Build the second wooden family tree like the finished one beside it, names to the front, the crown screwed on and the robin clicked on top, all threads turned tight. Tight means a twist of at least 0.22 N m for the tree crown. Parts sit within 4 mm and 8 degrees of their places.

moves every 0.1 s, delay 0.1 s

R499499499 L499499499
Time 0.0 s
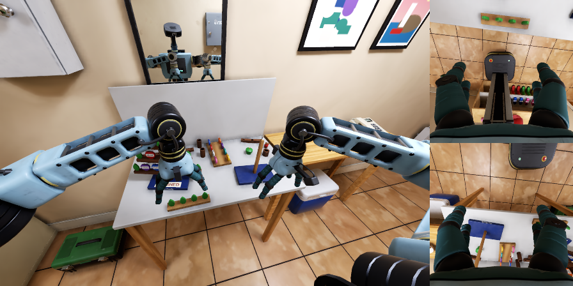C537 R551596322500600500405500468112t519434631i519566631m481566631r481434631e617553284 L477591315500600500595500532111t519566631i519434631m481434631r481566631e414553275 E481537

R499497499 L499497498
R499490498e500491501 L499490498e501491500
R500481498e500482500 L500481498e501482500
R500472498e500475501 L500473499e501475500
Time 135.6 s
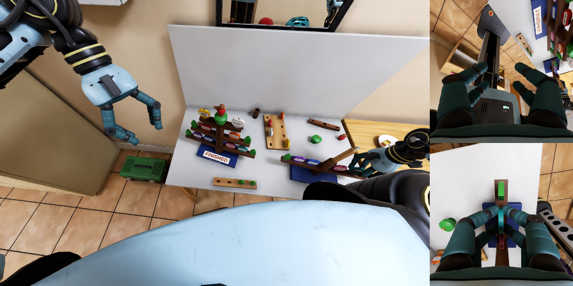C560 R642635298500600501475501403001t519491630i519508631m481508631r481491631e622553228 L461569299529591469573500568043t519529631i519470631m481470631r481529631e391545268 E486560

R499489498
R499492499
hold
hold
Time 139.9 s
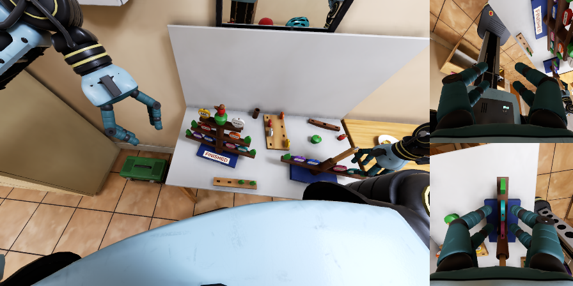C560 R641629299499600501476501403033t519475632i519524632m481524631r481476631e622554227 L461569299529591469573500568043t519529631i519470631m481470631r481529631e391545268 E486560

R482483542501495506500e510502533
R477489550501494507500t500499500e510506541
R471494552501494507500
R464498549501496505500
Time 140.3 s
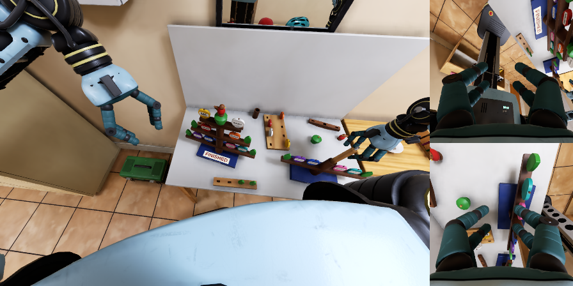C560 R633623317491600501484499401039t519472631i519528632m481528631r481472631e626554242 L461569299529591469573500568043t519529631i519470631m481470631r481529631e391545268 E486560

R458501543501498504500
R451505537
R446508532501501502500
R442509530
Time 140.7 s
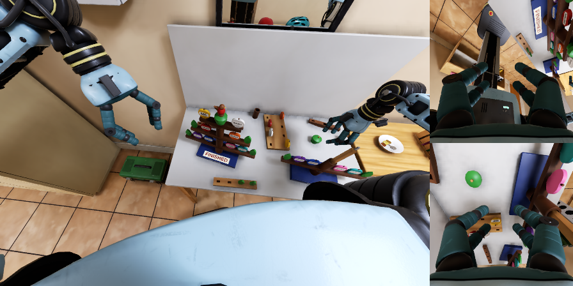C560 R616625332487599501485499401039t519472631i519528632m481528631r481472631e626553257 L461568298529591469573500568043t519529631i519470631m481470631r481529631e391545268 E486560

R441509528501501502500
R441510526501501502500
R440511524501500503500
R439512522502500503500
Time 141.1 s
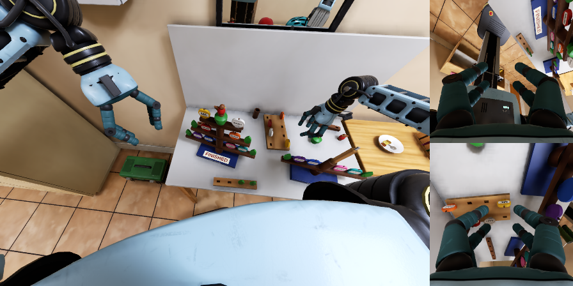C560 R598628341486599501484499401040t519472631i519528632m481528631r481472631e625552268 L461568298529591469573500568043t519529631i519470631m481470631r481529631e391545268 E486560

R439513521502499503500
R439513520e481499544
R439513520501499502500e476498546
R439513520501499502500
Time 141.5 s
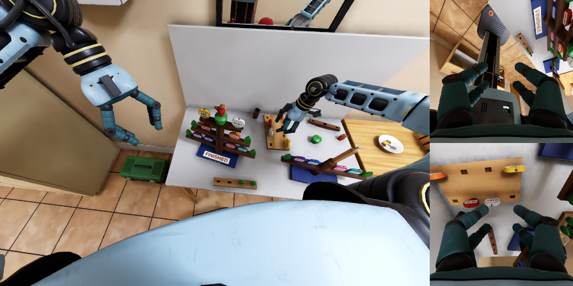C560 R575634350483598502485499401040t519472631i519528632m481528631r481472631e619552283 L461569298529591469573500568043t519529631i519470631m481470631r481529631e391545268 E486560

R439514521501498502500
R439516521
R440516521501498500500
R440517522
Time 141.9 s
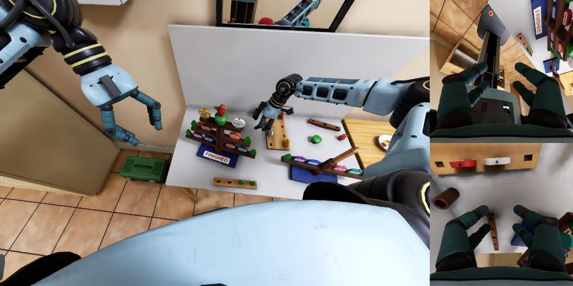C560 R554639358481598502487499401040t519472631i519528632m481528631r481472631e608552299 L461569298529591469573500568043t519529631i519470631m481470631r481529631e391545268 E486560

R440517521501498499500
R443518520
R449518518501499499500
R459518515
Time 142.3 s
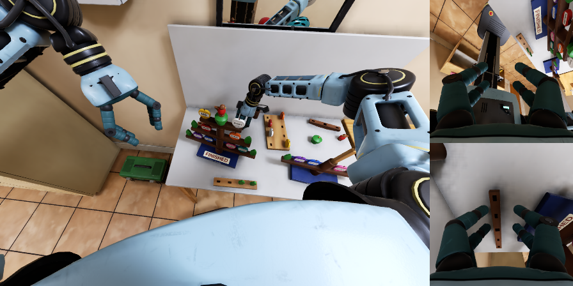C560 R533646365482598501489499401040t519472631i519528632m481528631r481472631e591557312 L461569298529591469573500568043t519529631i519470631m481470631r481529631e391545268 E486560

R470516511501499500500
R483513506
R493510502
hold
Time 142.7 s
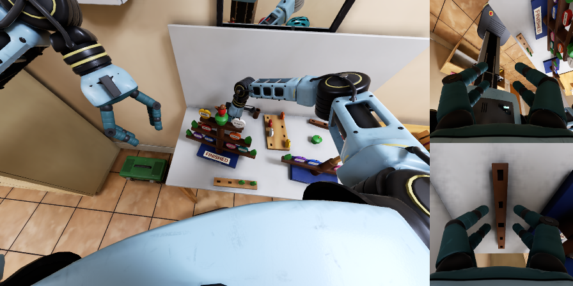C560 R522652369483598501490499400040t519472631i519528632m481528631r481472631e577563317 L461569298529591469573500568043t519529631i519470631m481470631r481529631e391545267 E486560

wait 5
R501499499
hold
hold
hold
